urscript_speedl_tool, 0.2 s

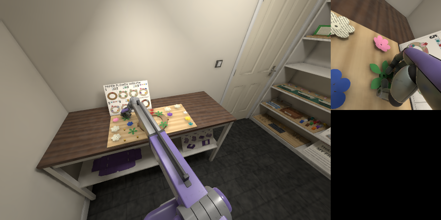R -368 717 775, 0 100 0, -99 0 17, 1, tips 17 32 105, 19 60 104, 7 36 86, -9 31 78, -18 32 70. Base. Camera 735, 0 62 78, 100 0 0

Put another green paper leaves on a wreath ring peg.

speedl(in_tool([-0.004, 0.001, -0.010, 0.00, 0.00, 0.00]), a=5)
rq_move(254)
set_thumb([-0.001, 0.013, -0.001])
set_index([0.000, 0.000, 0.000])
set_middle([0.000, 0.000, 0.000])
set_ring([0.000, 0.000, 0.000])
set_little([0.000, 0.000, 0.000])
set_base([0.000, 0.000, 0.00])
